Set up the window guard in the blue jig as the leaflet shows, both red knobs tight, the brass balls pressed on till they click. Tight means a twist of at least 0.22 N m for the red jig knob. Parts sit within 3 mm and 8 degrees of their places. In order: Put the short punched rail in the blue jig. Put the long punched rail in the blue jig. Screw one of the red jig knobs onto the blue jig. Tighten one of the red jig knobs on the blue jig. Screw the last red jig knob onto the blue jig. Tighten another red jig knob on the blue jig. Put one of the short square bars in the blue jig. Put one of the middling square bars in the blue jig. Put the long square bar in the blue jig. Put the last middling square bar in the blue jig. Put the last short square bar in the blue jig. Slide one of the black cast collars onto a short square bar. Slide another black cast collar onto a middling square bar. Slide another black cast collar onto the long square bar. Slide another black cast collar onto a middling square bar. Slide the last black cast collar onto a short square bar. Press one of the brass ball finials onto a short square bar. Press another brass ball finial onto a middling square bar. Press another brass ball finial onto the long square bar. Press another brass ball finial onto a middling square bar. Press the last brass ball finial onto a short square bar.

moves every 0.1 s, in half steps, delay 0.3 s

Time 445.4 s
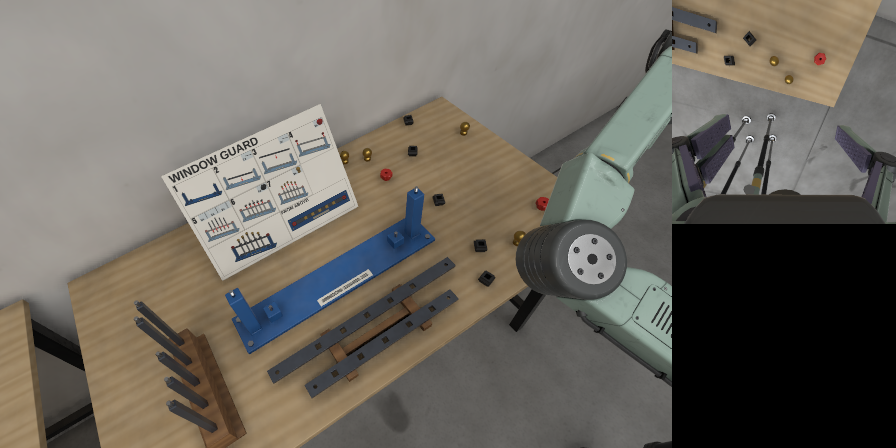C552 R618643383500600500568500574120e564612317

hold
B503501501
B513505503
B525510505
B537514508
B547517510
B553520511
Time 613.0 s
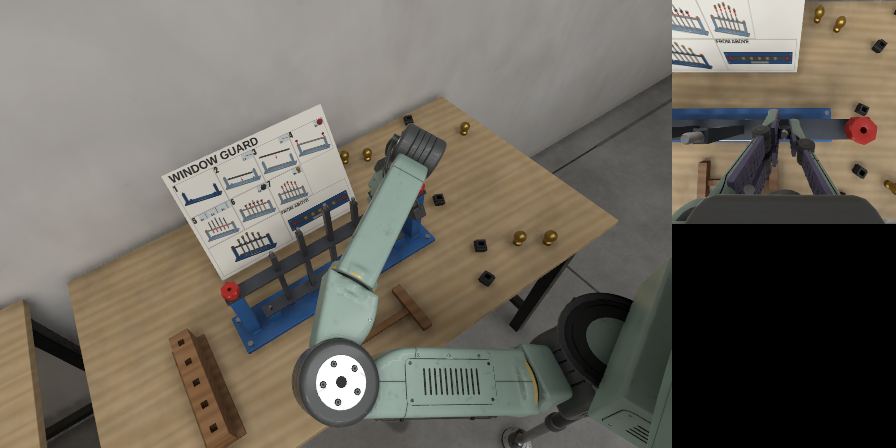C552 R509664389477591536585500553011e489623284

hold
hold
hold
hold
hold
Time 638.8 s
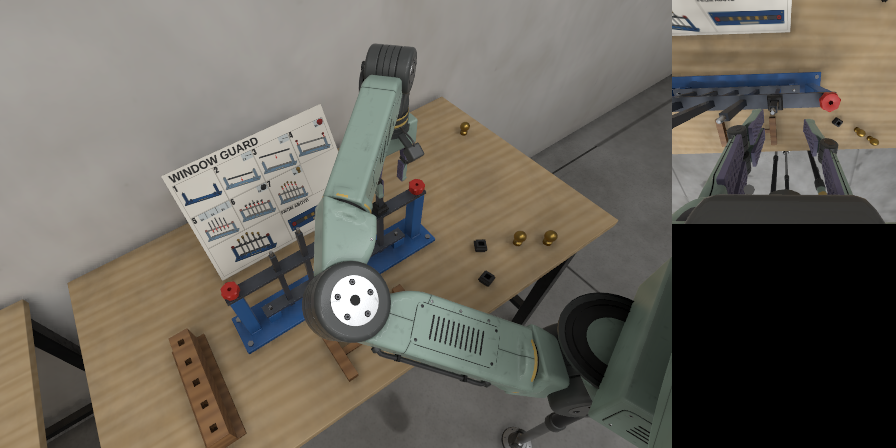C552 R519647389500600500588500547050e494611306

R583568502500522500500
R578572502501520499500
R574574500501520499500
R572576501500522497500
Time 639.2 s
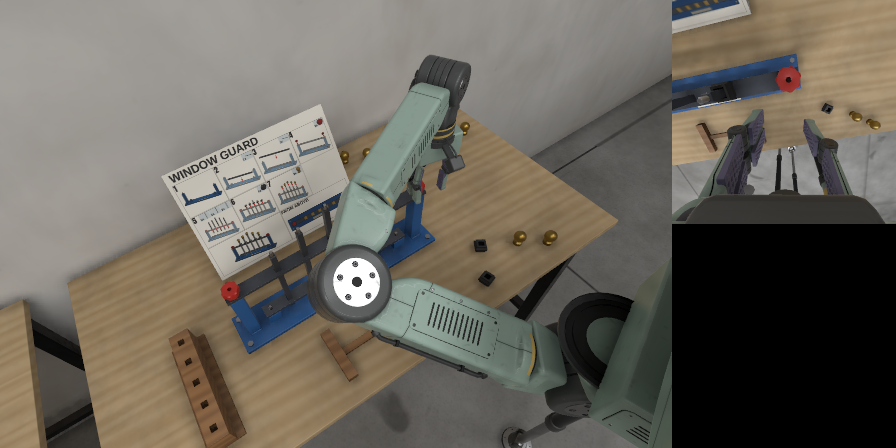C552 R536656390499600499594501534050e494612311

R571576503499522499500
R572580501500522500500
R569578501501520499500
R568578500501520499500
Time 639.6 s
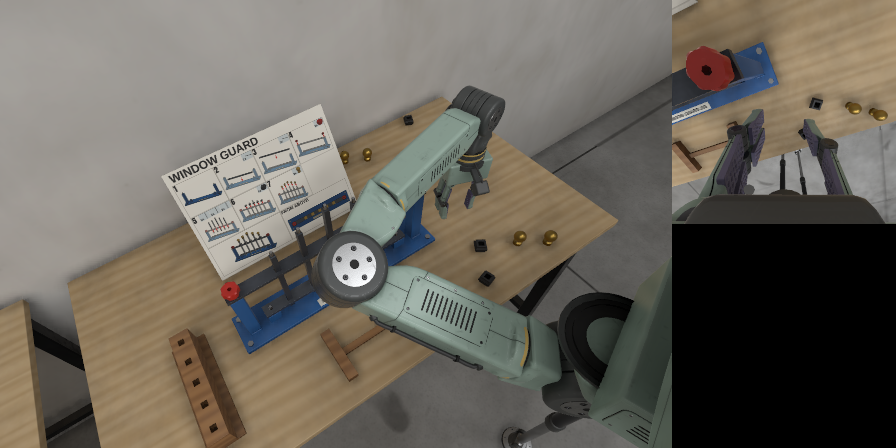C552 R554675390500600499599500516050e494620323

R562576500501520499500
R544564500501516499500
R525550501501510499500
R508526500500506500500
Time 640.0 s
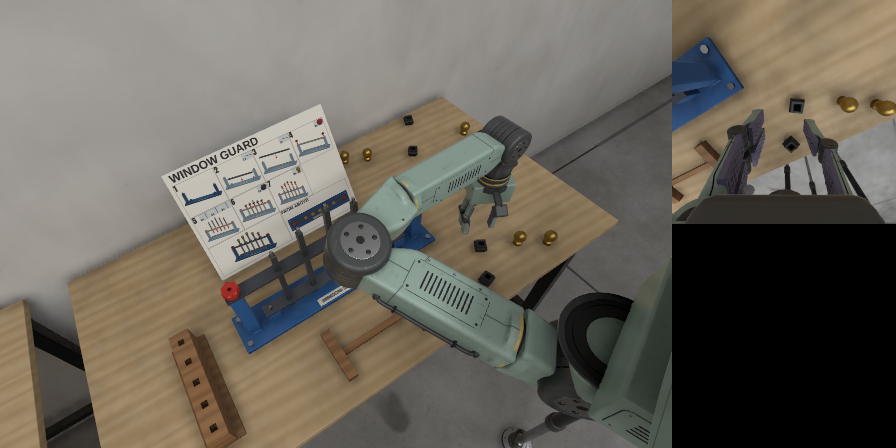C552 R568692390500600500600500501050e497626335

R501508499500502500500
hold
hold
R500530500
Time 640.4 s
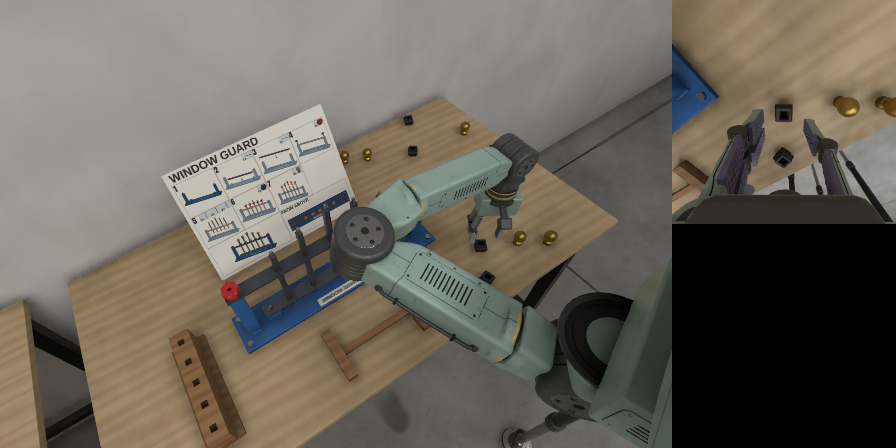C552 R572699390500600500600500496050e498629338

R500558500
R500560500
R500542500
R500520500
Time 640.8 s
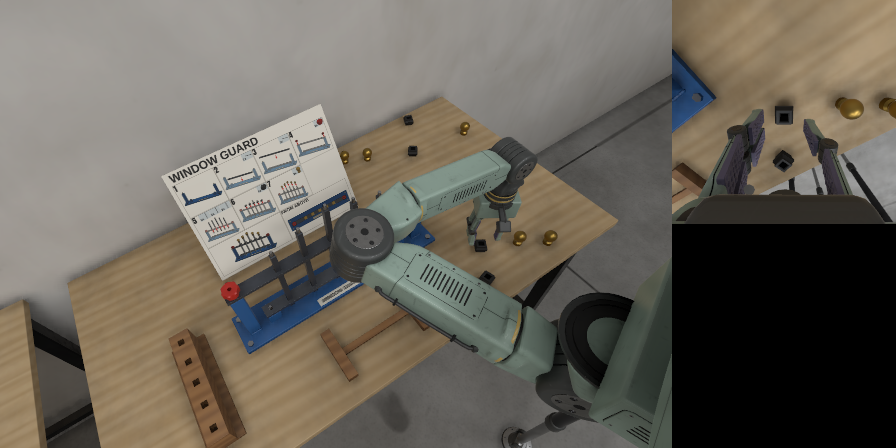C552 R572703390500600500600500496050e498631338

hold
R500500500
R500500500500500500460
R500500500500500500460
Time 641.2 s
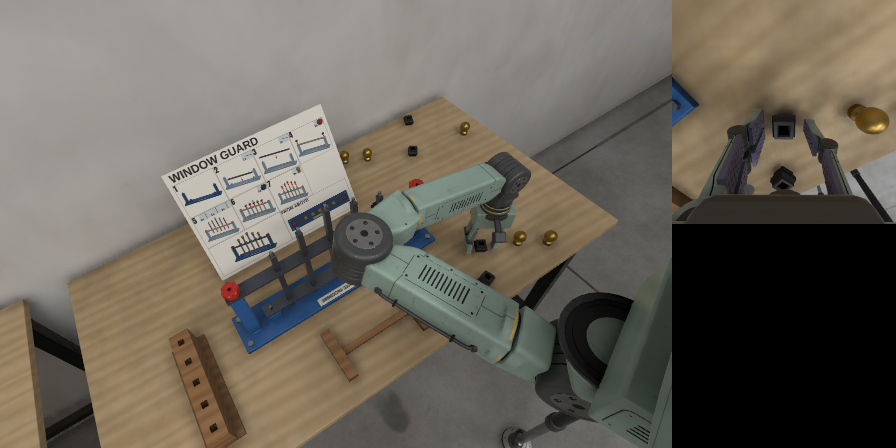C552 R572711390500600500600500496050e498635340

R500500500500500500460
R500500500500500500460
R500500500500500500460
hold
hold
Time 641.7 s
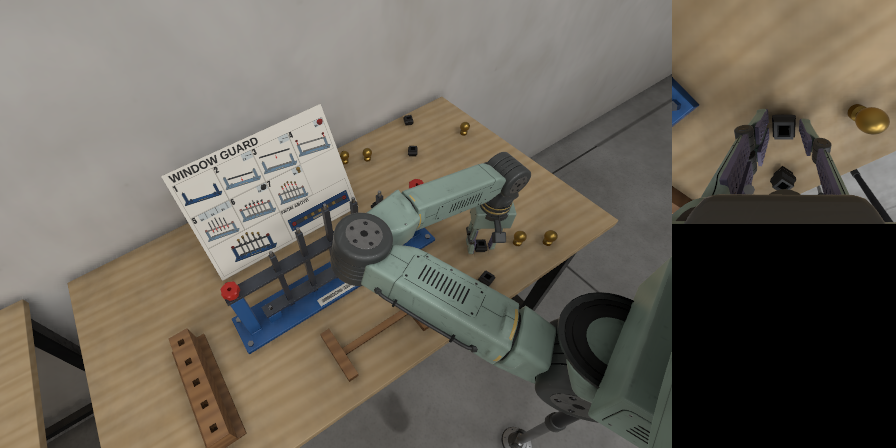C552 R572711390500600500600500496035e498635340

hold
hold
hold
R497472500
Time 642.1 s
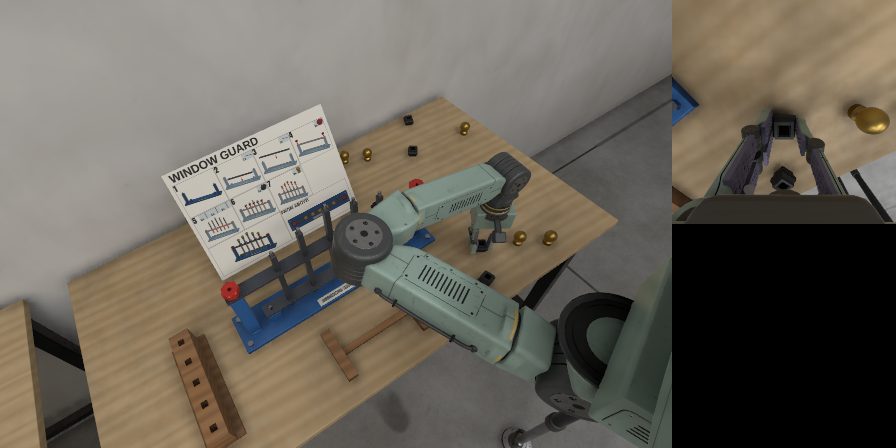C552 R572711390500600500600500496028e498635340

R490444498
R470426495500494500500
R451420494500488500500
R437422493499484499500
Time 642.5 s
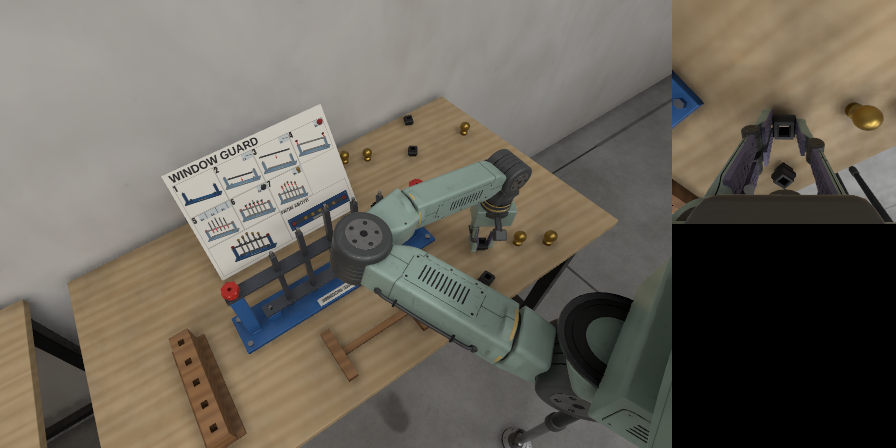C552 R571705390500600500600500496028e497632338

R430424492499482499500
R428426490499482501500
R427426492499482501500
R427428492499484501500
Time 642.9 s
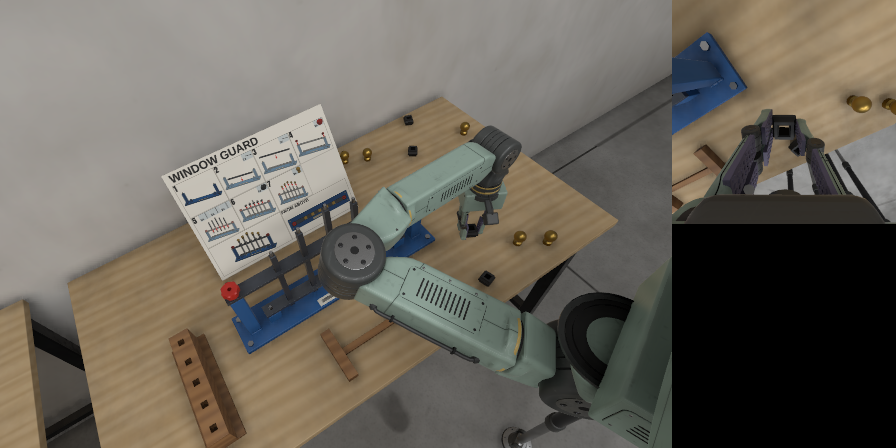C552 R558688388501600500600499507028e493625325

R425426490500482500500
R428428490500482500500e500470450
R428428493499484501500
R428430493499484501500
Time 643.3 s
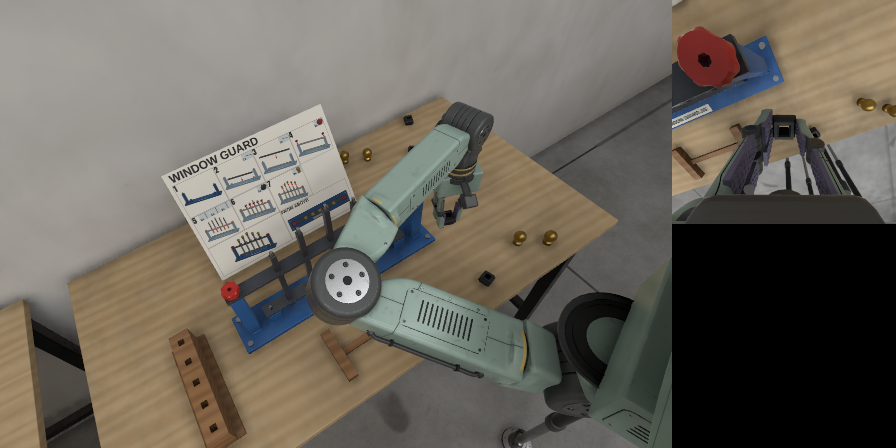C552 R542672386501600500598499520028e491620312

R425430490499482501500
R423430490500482500500
R421434491501482501500
R420438490500482503500
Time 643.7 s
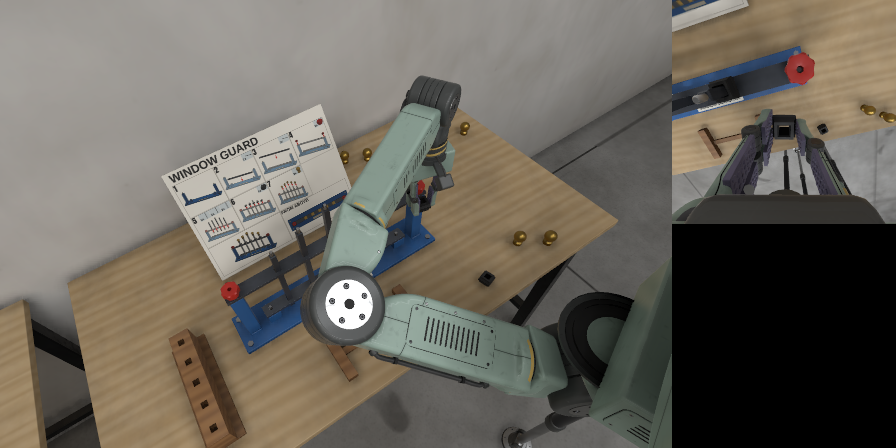C552 R528658385501600500595499531028e492615305

R417442490499484501500
R414448490499484501500
R417462490500484503500
R439492493501488501500
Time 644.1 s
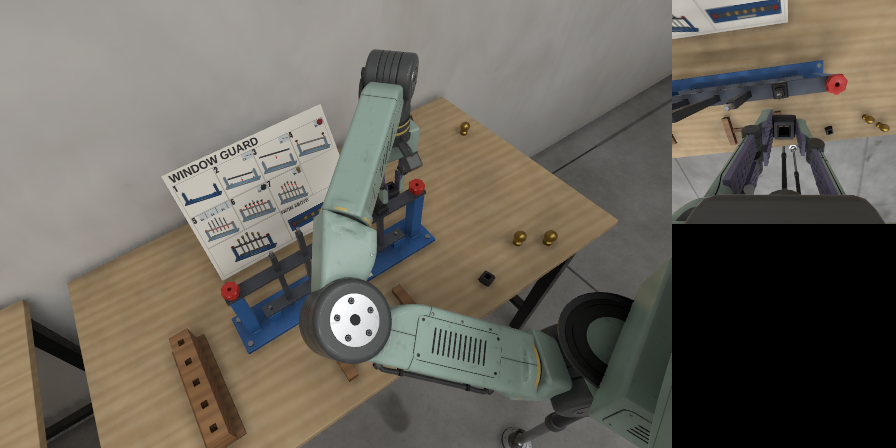C552 R511644383500600500590500544028e493611299

R465518497500492500500
R486520499499496501500e499504493
Re503496494
hold
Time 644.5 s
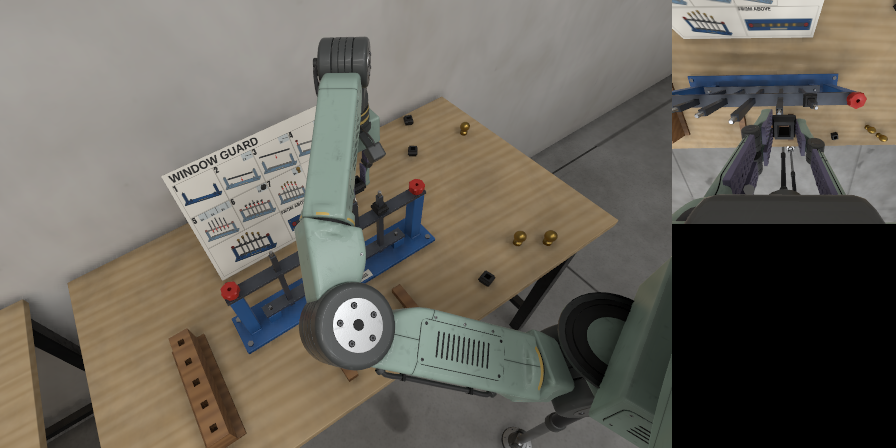C552 R495639381501600500585499553028e493610296

hold
R499508499
R500518497
R500524497
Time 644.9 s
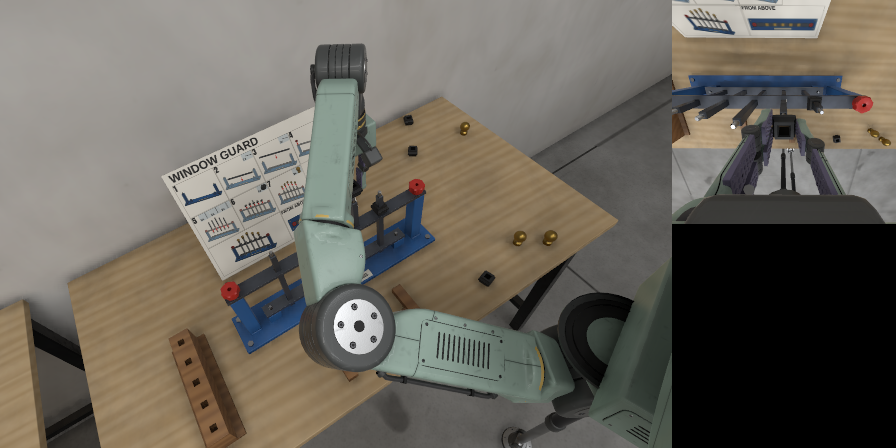C552 R495640381500600500585500553028e493610296

R500526500
R500526500
R500528500
R500544500501500499500
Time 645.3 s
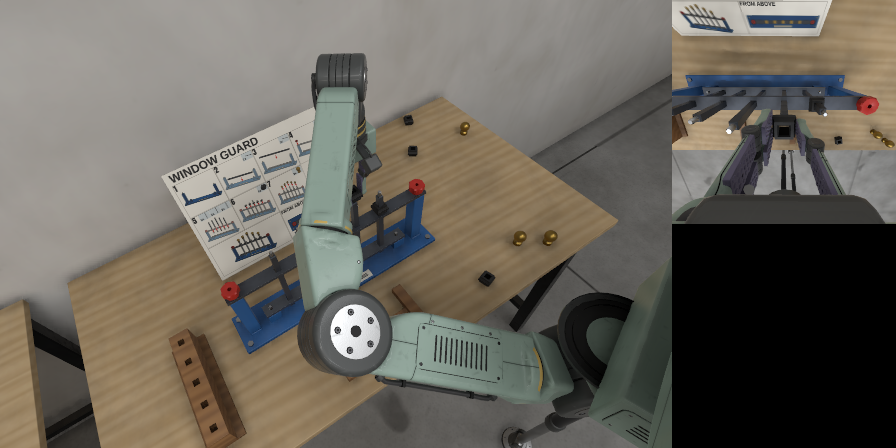C552 R495644380500600500585500553028e493611295

R500562500
R500572500
R500568500
R500548500
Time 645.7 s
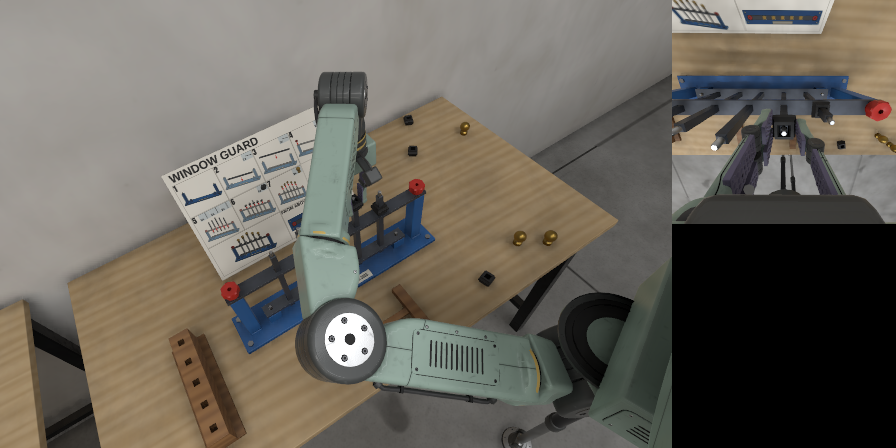C552 R495655380500600500585500553028e490617293

R499528499
hold
R500502500
hold
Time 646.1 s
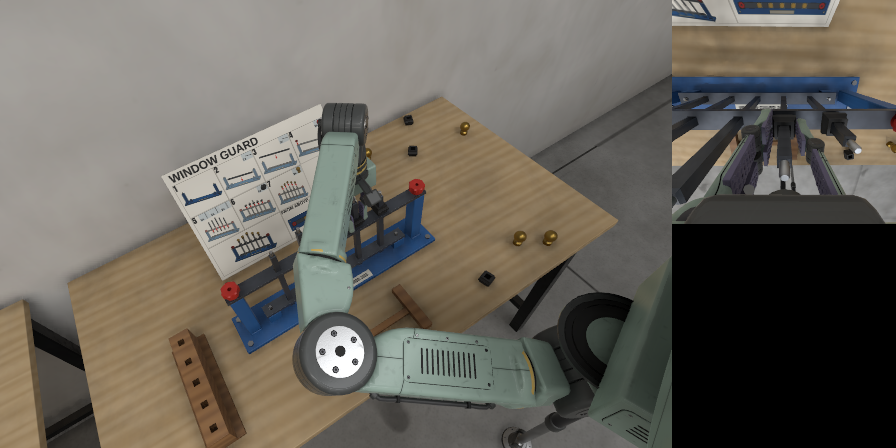C552 R495666380501600500585499553028e489623292

hold
R500500500500500500515
R500500500500500500513
hold
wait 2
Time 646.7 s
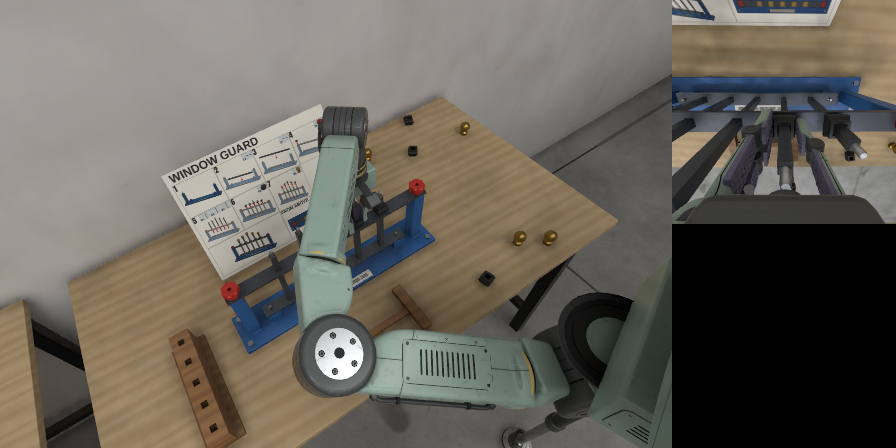C552 R495666380501600500585499553028e488623292

hold
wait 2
R500468500
R500434500
R503410500
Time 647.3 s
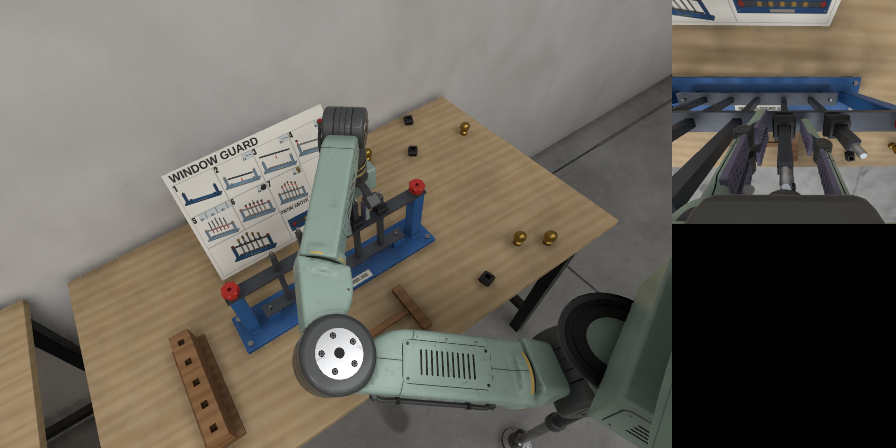C552 R495666380501600500585499553041e488623292

R506404497500496500509
R530432483501482501500e520452487
R561474468504466504500
R579516462505452506500
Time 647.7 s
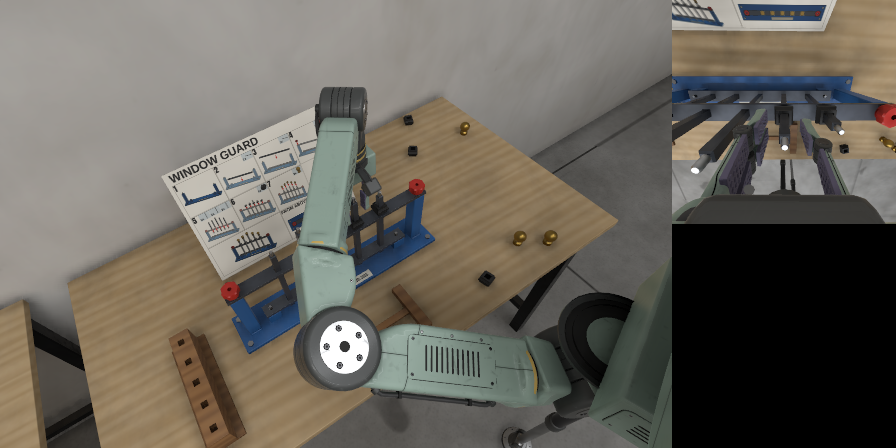C552 R495654380501600501585499553041e490617293

R588542462505442506500e506494459
R593556468504438504500e501504477
R592560475504440504500e496510498
R593564479503440506500e494510520
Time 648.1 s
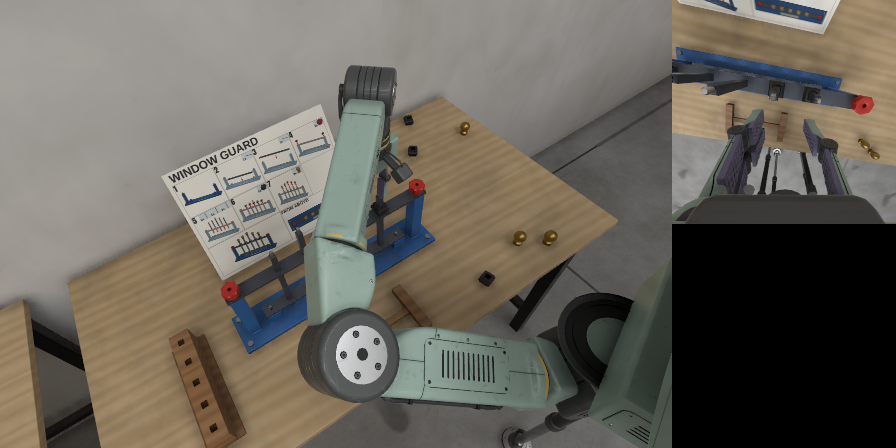C552 R506647375497600503570500571050e494609287

R591564484503440506500e490512542
R591566489501440507500e489514565
R594566495500440506500e495508586
R591566501500440506500e502512605
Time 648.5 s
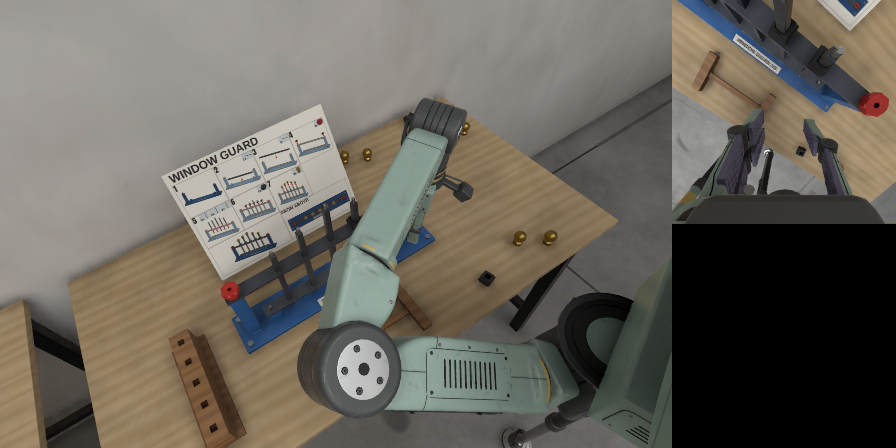C552 R528661368489599503526500596050e493610288

R588566503498440507500e507518616
R590570506498440507500e516524629
R589568508498440507500e525534630
R589568508497440506500e536530625
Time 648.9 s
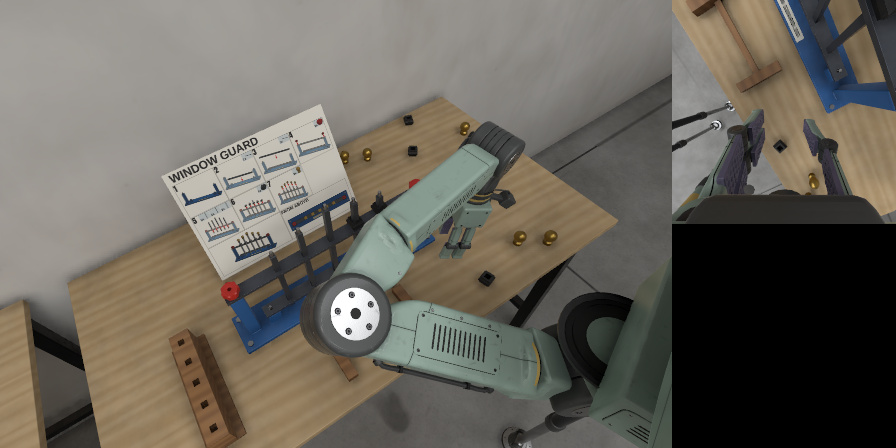C552 R548675368483598497482500598050e494613310

R580568507497442506500e544518606
R559558505497454503500e537510572
R537548501499468501500e527512546
R514526501500484500500
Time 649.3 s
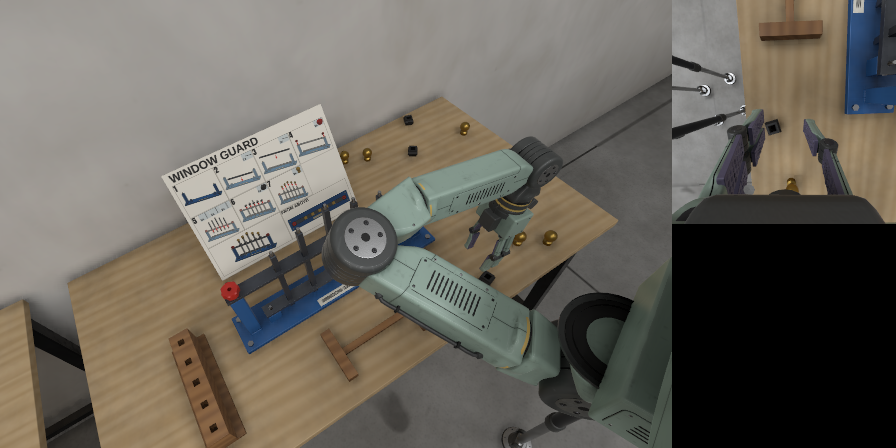C552 R565689369481597487445500584050e499617332

hold
hold
hold
R494530497
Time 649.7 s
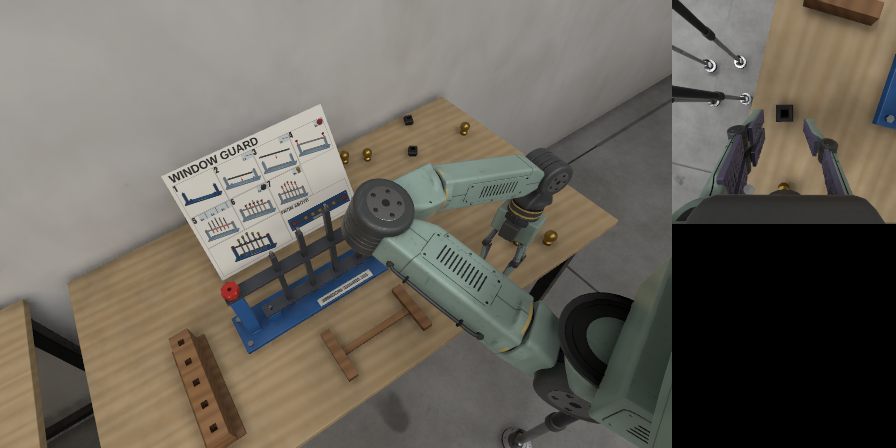C552 R573699370482596481426500568050e505619343

R489558491
R490558490
R493540493
R496520496
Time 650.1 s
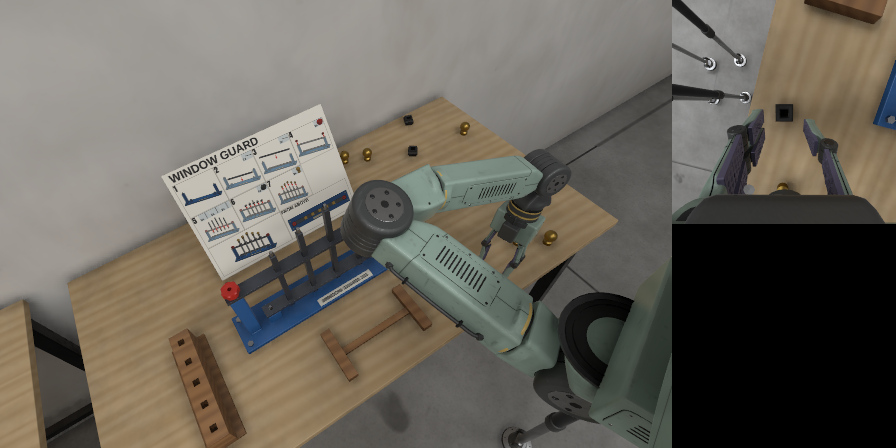C552 R573701369482597481426500567050e504621343

hold
hold
R500500500500500500460
R500500500500500500460
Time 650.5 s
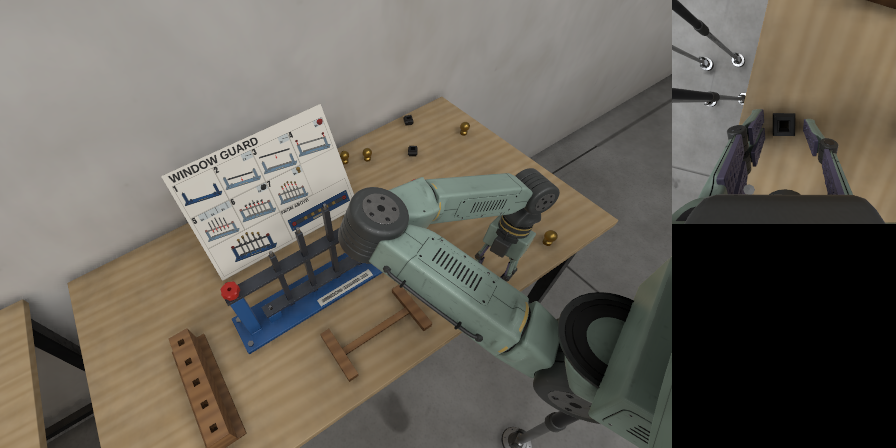C552 R571710368482597481426500568050e503625344

R500500500500500500460
R501500501500500500460
R500500500500500500464
R500500500
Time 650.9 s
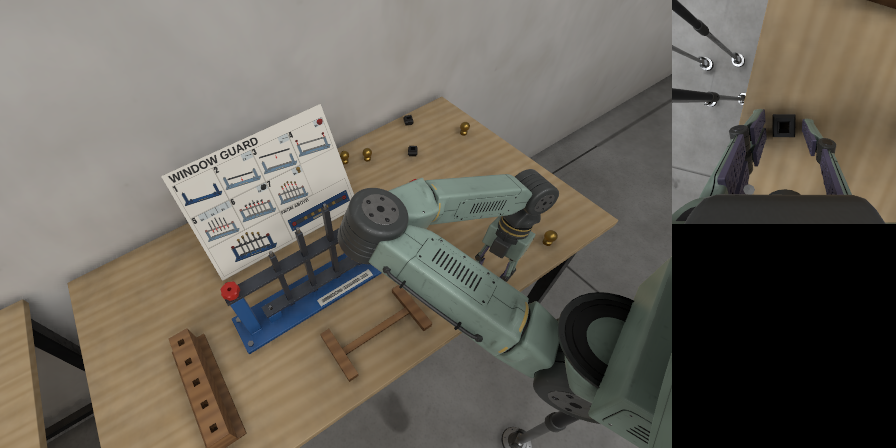C552 R571711368483597481426500568044e503625344

hold
hold
hold
hold
